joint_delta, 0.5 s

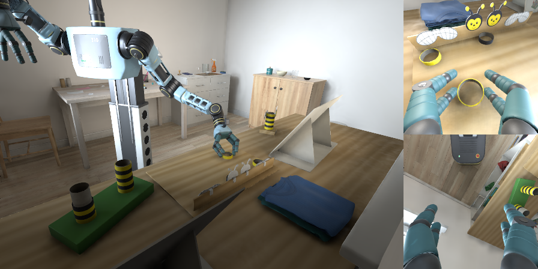R joints 130 1 -114 67 -45 88 146, 474 29 425, 0 0 -100, 0 100 0, 112, tips 19 -66 131, 19 66 131, -19 66 131, -19 -66 131. L joints -42 6 69 86 88 -42 27, 108 676 38, 64 45 -62, 58 -82 0, 46, tips 19 31 131, 19 -31 131, -19 -32 131, -19 32 131. Torso joints 741. Base. Camera 959 823 478, -88 -28 -39, -32 95 3

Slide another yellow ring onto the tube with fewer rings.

R500499500499500500500500 L481462435731263518803501t500500500i500499500m500501500r500499499
